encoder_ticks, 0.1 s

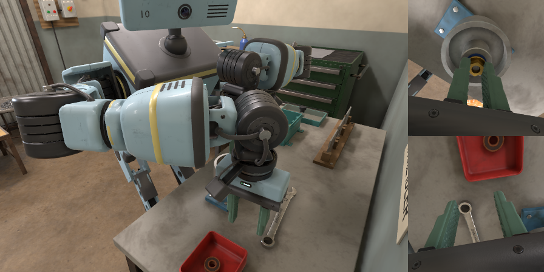R joints 138 31 -99 81 103 -91 -58, 590 -189 962, 1 0 -100, -96 -29 0, 45. L joints 133 2 -83 88 101 -98 -56, 445 -65 987, 0 0 -100, 59 -81 0, 16. Torso joints 345. Base. Camera 769 -451 1323, -65 57 -50, 67 74 -1
3613,2404,916,2967,3224,1010,1387,45,3559,2075,1107,3050,3201,931,1406,16,345,0,0,2048

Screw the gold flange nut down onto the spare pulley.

3614,2404,917,2966,3225,1009,1387,45,3548,2073,1119,3050,3191,921,1090,8,344,0,0,2048
